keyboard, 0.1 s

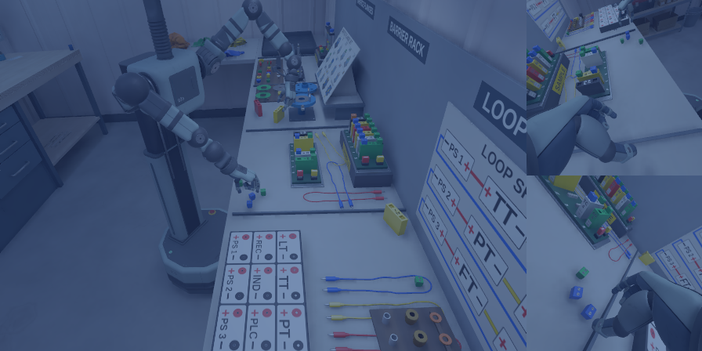R -101 716 890, 0 100 0, 100 0 -2, 33, tips 13 8 104, 13 71 105, 5 36 62, -8 33 56. L 43 653 1450, -50 85 15, -31 -33 89, 34, tips 13 -7 104, 13 -71 105, 5 -36 62, -8 -34 55. Base. Camera 796, -4 59 80, 100 7 0

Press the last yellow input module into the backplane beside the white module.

R> x1 L> a4 w3 i3 q6 j4 x1
